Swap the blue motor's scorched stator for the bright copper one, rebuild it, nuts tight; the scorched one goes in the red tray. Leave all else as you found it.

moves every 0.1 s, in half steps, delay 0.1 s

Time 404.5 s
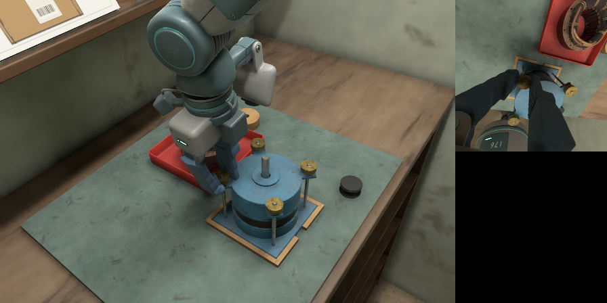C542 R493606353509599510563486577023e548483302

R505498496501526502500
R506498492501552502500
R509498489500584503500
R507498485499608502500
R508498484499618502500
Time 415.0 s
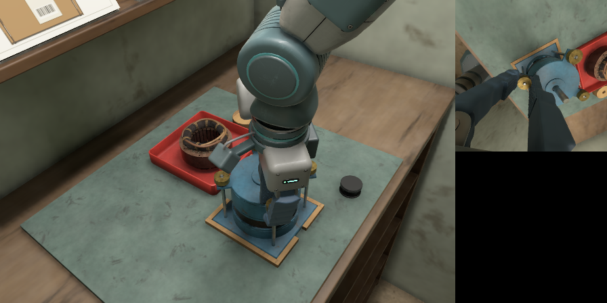C542 R509605339498599514486486598023e562471292

R504500497500530500500
R508500497500554500500
R508500497500548500500
hold
hold
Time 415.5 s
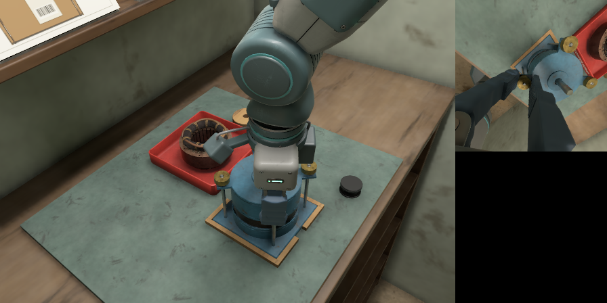C542 R510605339502599514512486598023e561471293

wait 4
R504502497500500500510
R504502497500500500508
hold
hold
hold
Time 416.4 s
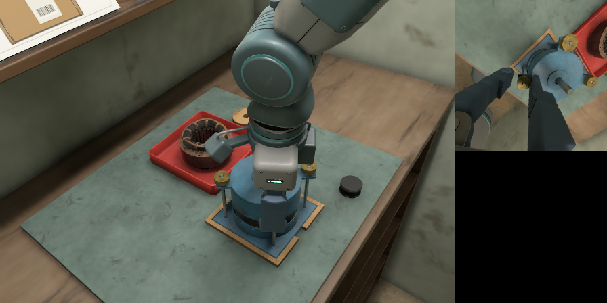C542 R510606339502599514513486598033e561471293

R501498494
hold
hold
hold
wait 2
R504480497500496500515
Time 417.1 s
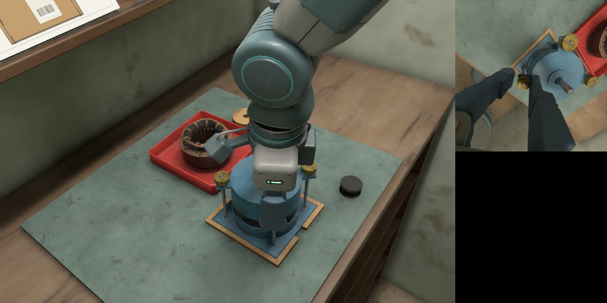C542 R510606339502599514513486598031e561471293

R506466501500488500500
R519466509500458500500
R536480518498424498500
R544488521498404498500
R543488522498400498500
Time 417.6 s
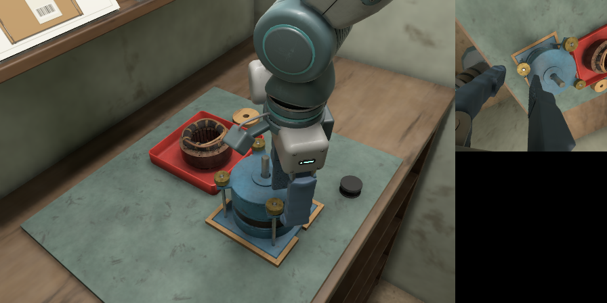C542 R515601341497599513477487596046e566469291

R544490520499400497500
R544490519499400497500
R546492518500398497500
R547492519500398497500
R548494520501398497500
